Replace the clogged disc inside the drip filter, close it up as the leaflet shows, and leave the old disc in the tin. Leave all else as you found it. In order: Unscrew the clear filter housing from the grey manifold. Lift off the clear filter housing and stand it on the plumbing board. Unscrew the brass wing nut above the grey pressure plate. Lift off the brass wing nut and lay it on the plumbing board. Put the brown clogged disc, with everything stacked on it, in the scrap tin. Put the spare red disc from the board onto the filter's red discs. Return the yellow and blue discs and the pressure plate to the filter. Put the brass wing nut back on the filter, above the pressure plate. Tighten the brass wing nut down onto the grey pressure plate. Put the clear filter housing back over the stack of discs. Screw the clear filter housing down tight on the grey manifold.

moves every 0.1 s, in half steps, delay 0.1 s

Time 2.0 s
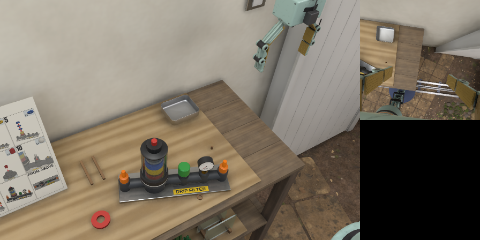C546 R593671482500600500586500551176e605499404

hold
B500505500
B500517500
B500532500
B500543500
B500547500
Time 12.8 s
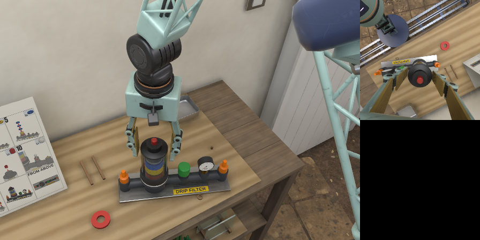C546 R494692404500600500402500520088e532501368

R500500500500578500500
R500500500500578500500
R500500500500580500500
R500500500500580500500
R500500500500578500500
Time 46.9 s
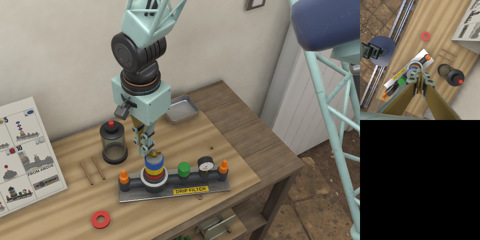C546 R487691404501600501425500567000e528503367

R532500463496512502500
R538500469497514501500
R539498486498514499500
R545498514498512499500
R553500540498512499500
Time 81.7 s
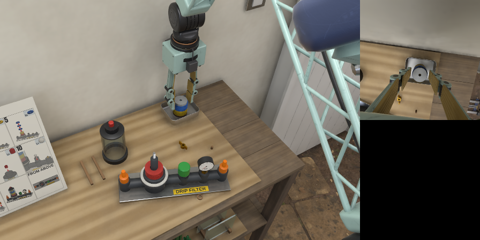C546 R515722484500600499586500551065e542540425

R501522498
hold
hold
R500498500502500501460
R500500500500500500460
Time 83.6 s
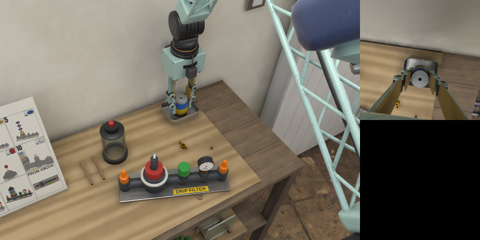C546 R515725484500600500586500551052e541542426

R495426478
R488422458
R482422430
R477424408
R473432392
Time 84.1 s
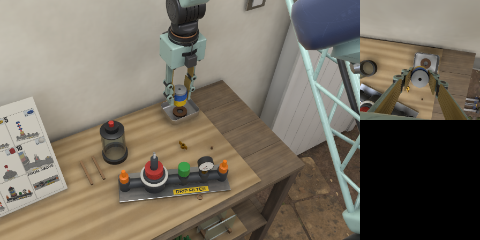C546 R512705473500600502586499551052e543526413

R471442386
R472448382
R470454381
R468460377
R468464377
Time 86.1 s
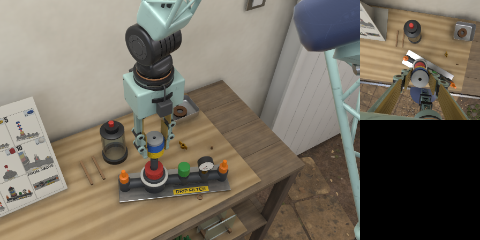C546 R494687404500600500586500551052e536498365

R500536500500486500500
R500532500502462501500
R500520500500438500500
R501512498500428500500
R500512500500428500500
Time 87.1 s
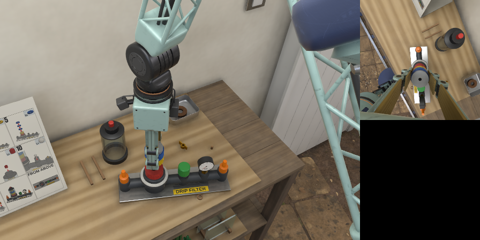C546 R494697404500600500499500600052e529504371

R500524500502428501500
R500526500502432501500
R500526500502442501500
R500524500502466501500
R500524500
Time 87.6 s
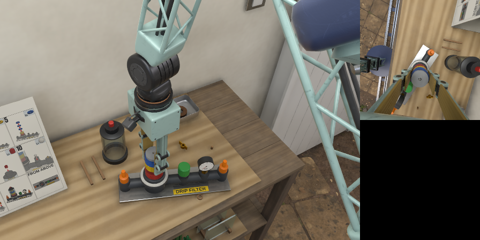C546 R494704404500600500442500581052e525508375

hold
R500504500
hold
R500500500500500500500
R500500500500498500516
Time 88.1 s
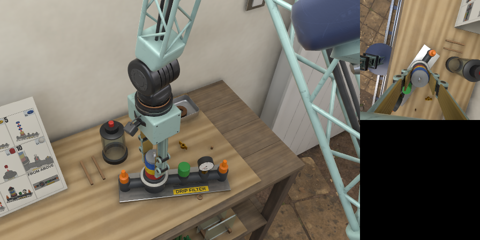C546 R494706404500600500440500580052e523510377

hold
hold
hold
hold
hold
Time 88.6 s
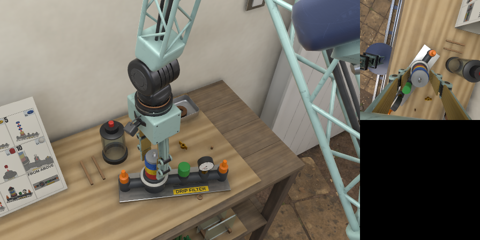C546 R494706404500600500440500580068e523510377

R500498500
R500486500500506500500
R500470500500512500500
R500446500498522499500
R500430500498532499468
R500422500500538500500
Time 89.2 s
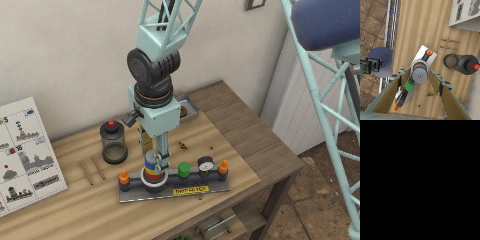C546 R494698404500600500450500587068e527506373

R501428503500542500500
R506444513498546499500
R515466526498546499500
R528490550498548499500
R542512573498550499500
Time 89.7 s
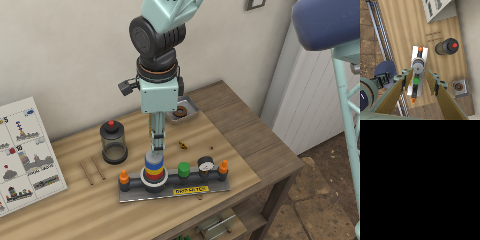C546 R496683408499600501489499599043e539497364

R550538590498550499500
R555556595501550498500
R554570592503548499500
R551580585504546498500
R544592577504544498500
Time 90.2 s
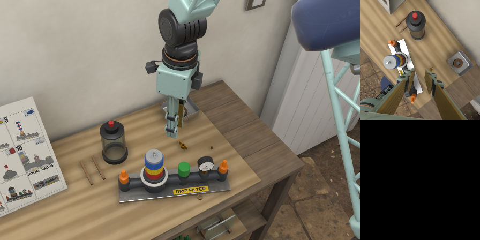C546 R510696431499600498535502593036e542505384

R535596561506544499500
R524590541506540499500
R515574521506536499500
R506556509506524499500
R502538501506512499500
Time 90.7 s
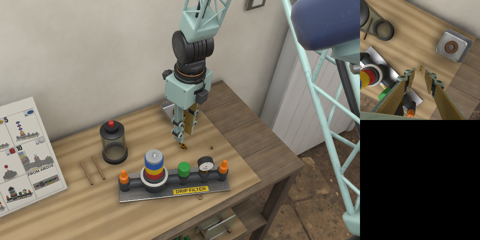C546 R517719443499600498567502574036e539523407

R500518500
R500506500503502499500
hold
hold
R500508500500502500500
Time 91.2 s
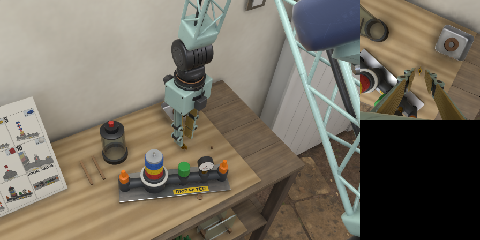C546 R517722443500600500570500571036e537526410

R500516500500504500500
R499530502500504500500
R500536500
R500534500
R500524500
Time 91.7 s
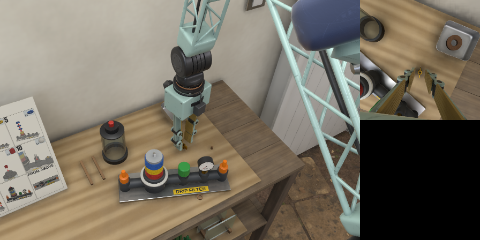C546 R517729443500600499572500570036e535530413

R500512500
hold
hold
R500498500500500500464
R500500500
hold
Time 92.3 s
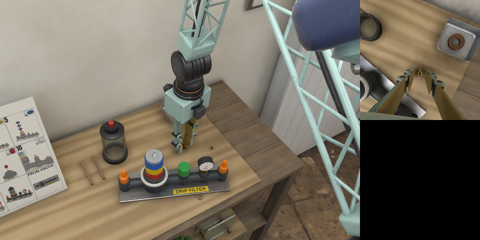C546 R517731443500600500572500570036e534533415

hold
hold
hold
hold
hold
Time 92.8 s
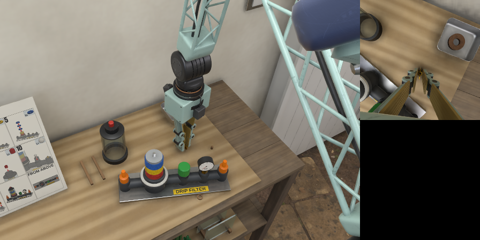C546 R517731443500600500572500570016e534533415

R500486500
R498468499
R495440490
R488418481
R479400461
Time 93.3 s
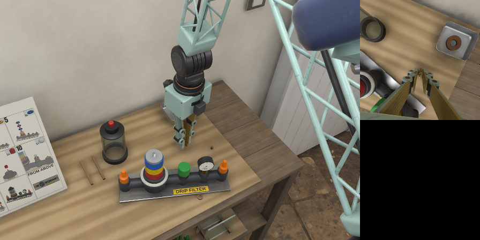C546 R517724443499600500572500570016e536527410

R468396445
R460402431498500499500
R454410422
R451418416
R450426413
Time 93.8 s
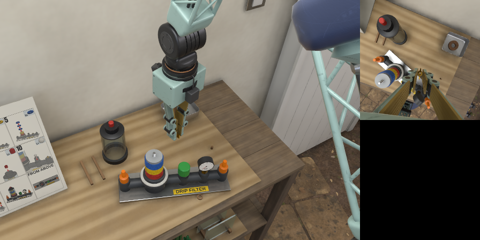C546 R508698427500600502572499570016e539507385

R453440417
R458454427
R466470441
R475486457
R484506476
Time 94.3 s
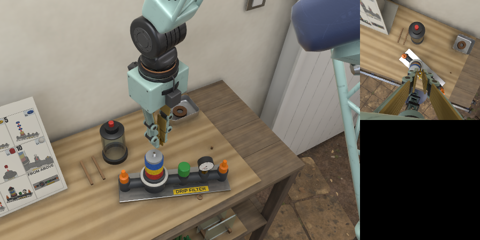C546 R496683407501600502572498570016e539496363

R494516491
R498514499
hold
hold
R500508500
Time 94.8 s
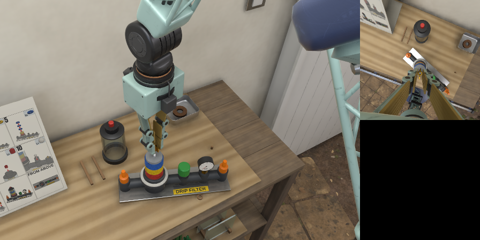C546 R494684404500600500572500570016e537497364

R500516500
R500522500
R501522498
R501522498
R500520500
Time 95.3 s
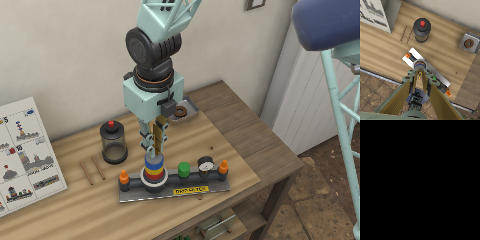C546 R494689404500600500572500570016e534499366

R500512500
hold
hold
R500502500500534500500
R500502500500568500500
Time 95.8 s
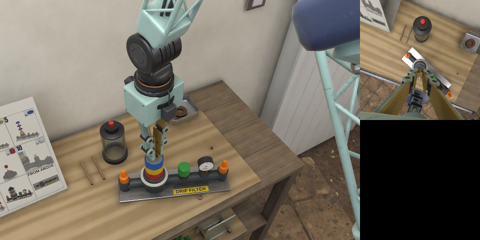C546 R494691404500600500572500570016e533501368

R500502500500580500500
R500502500500580500500
R500502500500580500500
R500502500500580500500
R500502500500582500500
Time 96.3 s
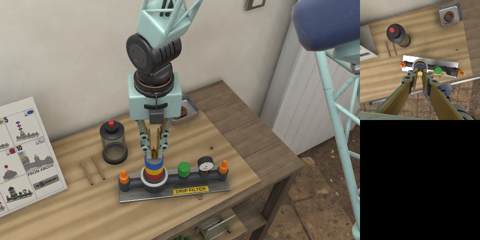C546 R494691404500600500600500507016e533501367

R500502500500584500500
R500502500500584500500
R500502500500582500500
R500502500500582500500
R500502500499584502500
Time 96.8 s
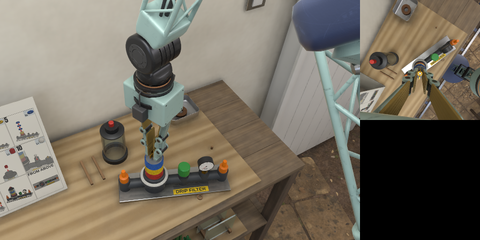C546 R495691404500600500576500435016e533501367

R500502500500584500500
R500502500500570500510
R500502500500538500500
R500502500500512500500
hold
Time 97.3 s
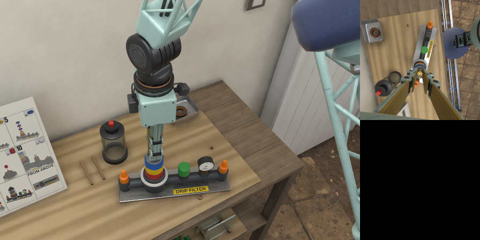C546 R495691404500600500523500403026e533501368

R508498502
R529498506
R545498511
R545498511
R535500508500500500474
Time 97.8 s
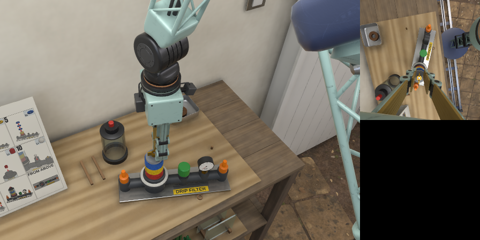C546 R500691405500600500523500403026e536500369

hold
R504500500
hold
hold
hold
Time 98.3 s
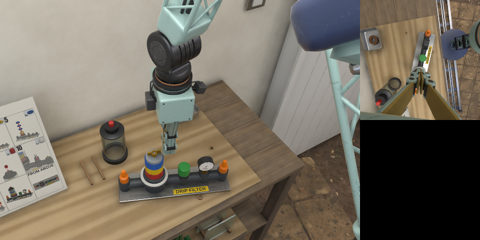C546 R504691406500600500523500403000e538499370

R499500494500498500500
R499500483500490500500
R493500472500482500500
R485500472500480500500
R469500474500482500500
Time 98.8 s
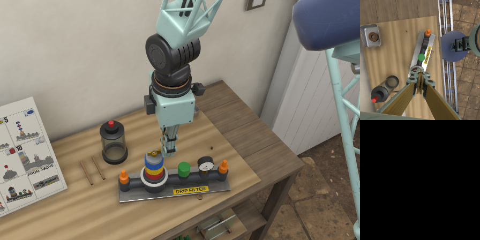C546 R504691403500600500530500404000e538499368

R447500472498482499500
R437500476498480499500
R451500488499480502500
R467500508499480502500
R475502529499482502500
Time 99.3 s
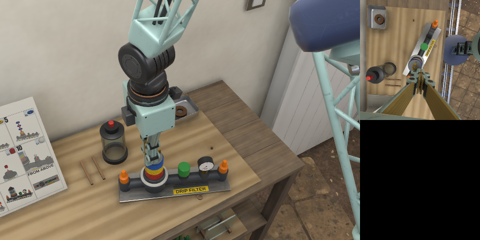C546 R492691397501600501546500411000e530500363

R475502541499482502500
R485500540499480502500
R505500538501480503500
R535502543501482503500
R551500543501482503500
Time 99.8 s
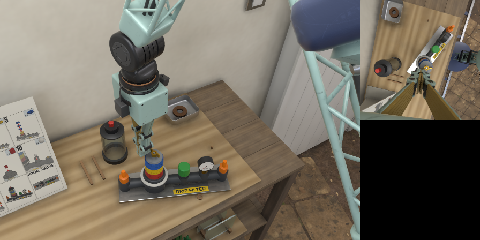C546 R487691406501600500562499421000e529503368

R545500526502480501500
R537500501503480499500
R536502480503482499500
R538500469501482498500
R528500466501480498500
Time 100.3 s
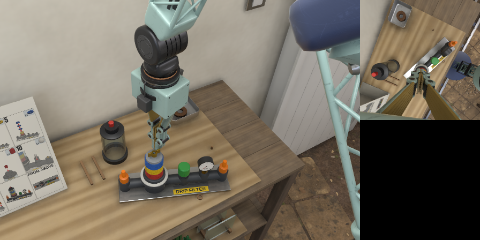C546 R498691410499600500575501434000e536501371

R504500463499480497500
R479500450499482497500
R465500446499482497500
R464500459498480499500
R466502486498480499500
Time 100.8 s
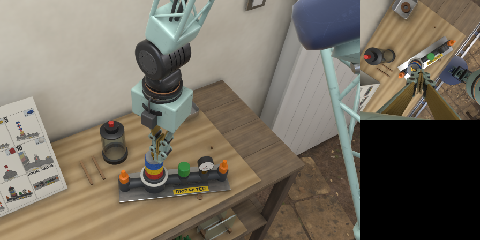C546 R498691398500600501586501448000e534499365

R460502508497480501500
R457500520497482501500
R465500526499482502500
R482500533499480502500
R505500553501480503500
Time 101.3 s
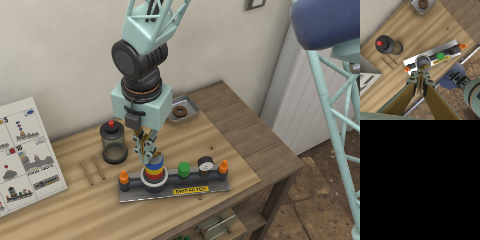C546 R488691400501600500594499465000e528502365

R516502562501484503500
R512500538
R503500511
hold
hold
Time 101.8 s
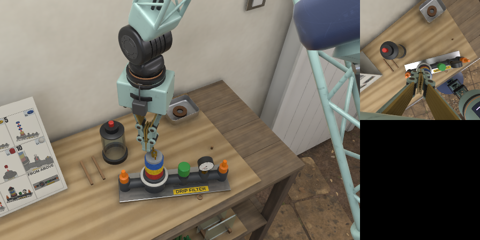C546 R490691410500600499597500475000e531503371

R510500506502492501500
R520500513500484500500
R537500509500480500500
R546500498500480500500
R543500487500480500500
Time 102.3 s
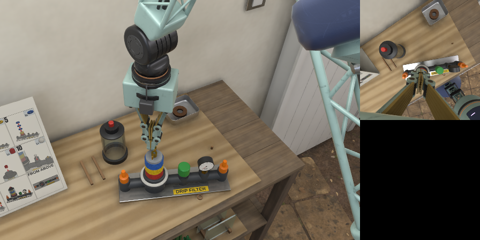C546 R494691411500600500599500485000e533503372

R531500479501480498500
R516502456501482498500
R503500434501482498500
R494500440499480497500
R483500463498480499500
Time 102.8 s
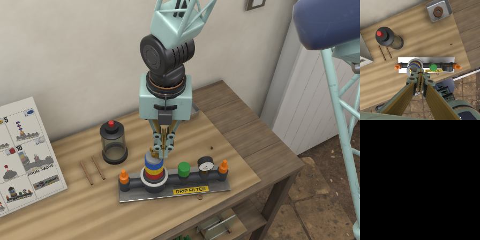C546 R501692402499600501600501503000e536499367

R468502483497480498500
R454500491498482499500
R453500500497482501500
R465502511497480501500
R473500540499480502500
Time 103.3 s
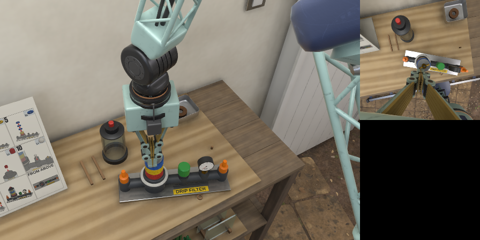C546 R492691397501600501598499521000e530500363

R475500560501482503500
R489500556499482502500
R505502541499480502500
R525502527503480502500
R542500523503480502500
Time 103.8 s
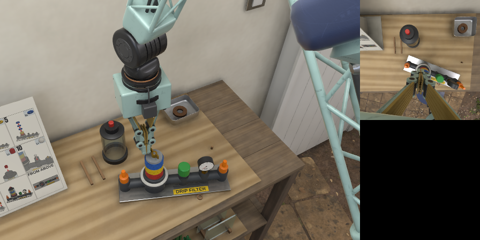C546 R488692408501600499592500539000e529504370

R544500513502482501500
R538500500502482501500
R537500471501480498500
R540500447501480498500
R528500447501482498500
